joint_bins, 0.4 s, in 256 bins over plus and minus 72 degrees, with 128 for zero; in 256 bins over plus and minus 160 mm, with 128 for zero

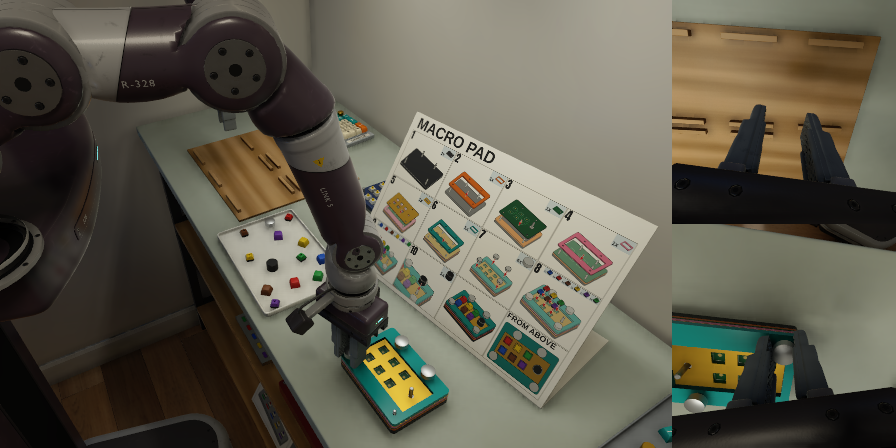R joints 3 54 26 82 0 18 -36, 467 -208 42, -1 0 -100, -55 84 1, 21. L joints 40 45 15 99 0 21 -31, 365 441 120, -1 -1 -100, -15 99 0, 36. Torso joints 864. Base. Camera 321 -674 683, 20 75 -63, 96 -27 -1

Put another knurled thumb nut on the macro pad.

128 128 128 127 129 129 216 45 128 128 128 128 128 128 128 97 128 128 128 128
